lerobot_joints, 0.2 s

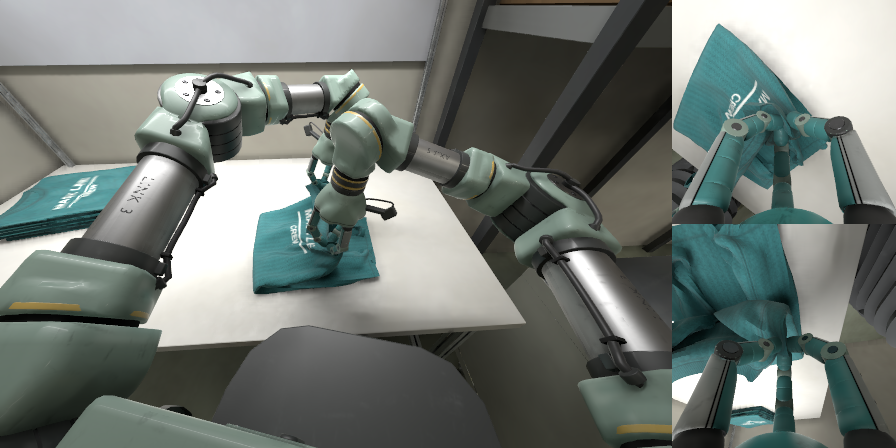R joints 88 6 -72 100 -125 116 80, 413 90 136, -5 22 -97, -90 41 14, 3, tips 0 -10 142, 8 5 143, -7 5 143. L joints 108 11 -113 58 -115 113 3, 626 155 137, 3 26 -96, 100 -5 2, 1, tips 0 12 144, 6 -5 142, -4 -6 141. Torso joints 262. Base. Camera 107 16 501, 70 13 -70, 19 -98 0
{"right_j1.pos": 88.3, "right_j2.pos": 6.3, "right_j3.pos": -72.4, "right_j4.pos": 99.8, "right_j5.pos": -125.4, "right_j6.pos": 116.4, "right_j7.pos": 80.2, "right_grip.pos": 2, "right_thumb_x.pos": 0.0, "right_thumb_y.pos": -10.2, "right_thumb_z.pos": 142.3, "right_index_x.pos": 8.3, "right_index_y.pos": 4.8, "right_index_z.pos": 143.1, "right_middle_x.pos": -7.1, "right_middle_y.pos": 4.7, "right_middle_z.pos": 143.0, "left_j1.pos": 107.7, "left_j2.pos": 11.0, "left_j3.pos": -112.8, "left_j4.pos": 58.2, "left_j5.pos": -114.8, "left_j6.pos": 113.2, "left_j7.pos": 3.2, "left_grip.pos": 1, "left_thumb_x.pos": 0.0, "left_thumb_y.pos": 11.6, "left_thumb_z.pos": 144.0, "left_index_x.pos": 5.8, "left_index_y.pos": -4.5, "left_index_z.pos": 142.0, "left_middle_x.pos": -3.8, "left_middle_y.pos": -6.1, "left_middle_z.pos": 141.4, "t1.pos": 261.8, "forward.pos": 0.0, "left.pos": 0.0, "turn_left.pos": 0.0}

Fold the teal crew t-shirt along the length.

{"right_j1.pos": 84.8, "right_j2.pos": 11.4, "right_j3.pos": -72.2, "right_j4.pos": 103.9, "right_j5.pos": -125.6, "right_j6.pos": 114.4, "right_j7.pos": 79.6, "right_grip.pos": 16, "right_thumb_x.pos": 0.0, "right_thumb_y.pos": 11.0, "right_thumb_z.pos": 128.6, "right_index_x.pos": -20.3, "right_index_y.pos": -11.5, "right_index_z.pos": 118.1, "right_middle_x.pos": 20.9, "right_middle_y.pos": -12.6, "right_middle_z.pos": 116.9, "left_j1.pos": 105.3, "left_j2.pos": 6.7, "left_j3.pos": -113.3, "left_j4.pos": 56.3, "left_j5.pos": -116.3, "left_j6.pos": 112.1, "left_j7.pos": 6.5, "left_grip.pos": 17, "left_thumb_x.pos": 0.0, "left_thumb_y.pos": -13.0, "left_thumb_z.pos": 127.6, "left_index_x.pos": -20.6, "left_index_y.pos": 11.3, "left_index_z.pos": 117.9, "left_middle_x.pos": 19.9, "left_middle_y.pos": 11.6, "left_middle_z.pos": 118.9, "t1.pos": 261.8, "forward.pos": 0.0, "left.pos": 0.1, "turn_left.pos": 0.0}
